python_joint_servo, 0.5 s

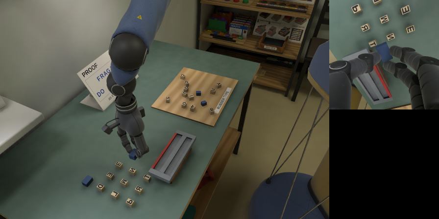R joints 108 12 -123 87 -61 21 -132, 826 22 130, -3 3 -100, 46 -88 -4, 9, tips 0 -18 176, 15 19 179, -15 9 175. Torso joints 666. Camera 783 595 797, -7 -75 -66, -99 14 -4
arm.servo_j([1.885, 0.202, -2.139, 1.524, -1.059, 0.360, -2.302])
arm.gripper.move(0.009)
arm.move_thumb(0.000, -0.018, 0.176)
arm.move_index(0.015, 0.019, 0.179)
arm.move_middle(-0.015, 0.009, 0.175)
torso.move(0.666)

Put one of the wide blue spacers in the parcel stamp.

arm.servo_j([1.869, 0.233, -2.092, 1.683, -1.057, 0.299, -2.171])
arm.gripper.move(0.000)
arm.move_thumb(0.000, -0.009, 0.173)
arm.move_index(0.015, 0.005, 0.174)
arm.move_middle(-0.015, 0.007, 0.174)
